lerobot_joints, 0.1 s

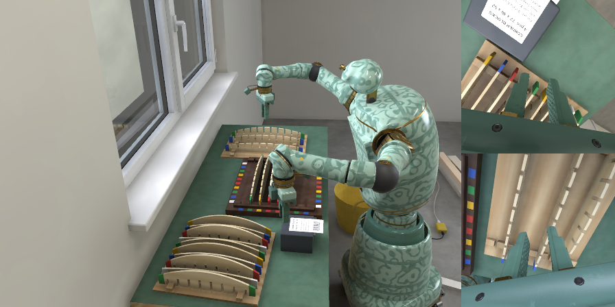R joints 136 62 -108 95 -117 118 -28, 542 -382 184, 1 0 -100, 33 -95 0, 25. L joints 138 67 -113 91 141 -118 73, 534 438 165, -1 1 -100, -20 98 1, 25. Torso joints 164. Base. Camera 654 1621 1001, 3 -89 -45, -100 0 -6
{"right_j1.pos": 136.1, "right_j2.pos": 62.5, "right_j3.pos": -107.8, "right_j4.pos": 94.8, "right_j5.pos": -116.6, "right_j6.pos": 118.4, "right_j7.pos": -28.0, "right_grip.pos": 23, "left_j1.pos": 137.7, "left_j2.pos": 67.0, "left_j3.pos": -112.8, "left_j4.pos": 91.1, "left_j5.pos": 140.9, "left_j6.pos": -117.8, "left_j7.pos": 73.5, "left_grip.pos": 23, "t1.pos": 163.5, "forward.pos": 0.0, "left.pos": 0.0, "turn_left.pos": 0.0}

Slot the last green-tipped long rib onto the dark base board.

{"right_j1.pos": 138.3, "right_j2.pos": 67.2, "right_j3.pos": -109.7, "right_j4.pos": 91.1, "right_j5.pos": -120.0, "right_j6.pos": 121.4, "right_j7.pos": -28.5, "right_grip.pos": 23, "left_j1.pos": 137.7, "left_j2.pos": 67.0, "left_j3.pos": -112.9, "left_j4.pos": 91.1, "left_j5.pos": 140.9, "left_j6.pos": -117.9, "left_j7.pos": 73.5, "left_grip.pos": 23, "t1.pos": 163.5, "forward.pos": 0.0, "left.pos": 0.0, "turn_left.pos": 0.0}
